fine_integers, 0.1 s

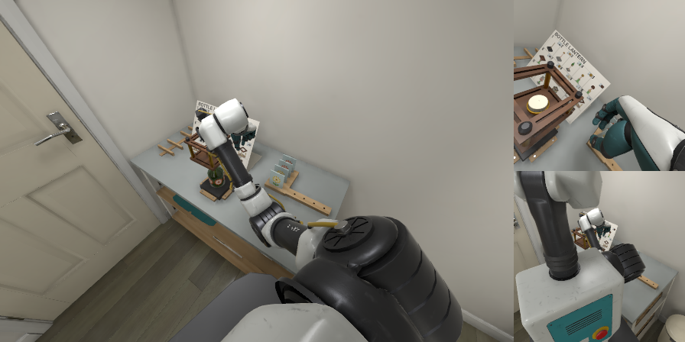R 512 -369 1039, 9 0 -100, 57 -82 5, 17, tips 15 32 124, 24 63 126, 6 64 125, -10 40 66, -22 39 59. Base. Head -41 46. Camera 63 -57 1476, 51 -46 -73, -66 -75 1
51162,-36889,103868,29734,9286,1339,1680,1521,3158,12401,2376,6317,12562,599,6359,12525,-952,3984,6616,-2159,3930,5904,0,0,0,-7180,8016

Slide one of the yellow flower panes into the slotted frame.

48942,-40797,100284,29947,8074,1869,1814,1536,3031,12394,2377,6295,12539,597,6376,12540,-953,3989,6636,-2140,3976,5869,4,4,0,-7183,8016
